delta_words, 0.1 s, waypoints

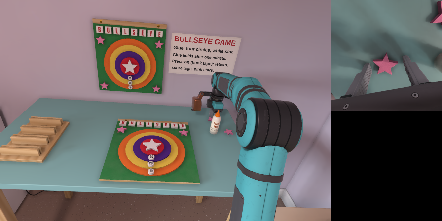R 302 586 919, 0 100 0, 4 0 -100, 61. Camera 600, 4 52 86, 100 -8 0

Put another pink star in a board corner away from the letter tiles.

R right 0 tipaway 0 close 34
